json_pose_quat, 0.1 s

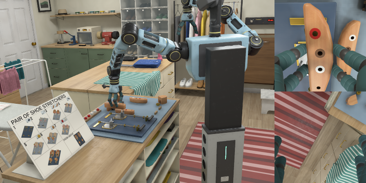R 469 62 1375, 0 0 -100, 0 100 0, 112, tips 19 -66 131, 19 66 131, -19 66 131, -19 -66 131. L 187 605 984, -1 0 -100, 87 -49 -1, 32, tips 19 23 130, 19 -25 131, -19 -24 131, -19 23 130. Base. Camera -1503 590 1605, 95 -7 -31, -9 -99 -5
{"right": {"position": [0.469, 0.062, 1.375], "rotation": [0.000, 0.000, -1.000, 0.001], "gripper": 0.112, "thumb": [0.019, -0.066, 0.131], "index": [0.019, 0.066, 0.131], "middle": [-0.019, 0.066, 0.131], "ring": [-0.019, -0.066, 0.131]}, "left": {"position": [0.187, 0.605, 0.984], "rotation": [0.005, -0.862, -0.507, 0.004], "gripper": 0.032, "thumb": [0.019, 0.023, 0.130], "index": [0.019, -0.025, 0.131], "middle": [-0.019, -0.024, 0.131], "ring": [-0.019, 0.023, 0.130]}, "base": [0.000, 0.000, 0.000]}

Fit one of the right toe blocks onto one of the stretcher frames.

{"left": {"position": [0.186, 0.604, 0.978], "gripper": 0.017, "thumb": [0.019, 0.007, 0.125], "index": [0.019, 0.000, 0.121], "middle": [-0.019, 0.000, 0.122], "ring": [-0.019, 0.000, 0.122]}}
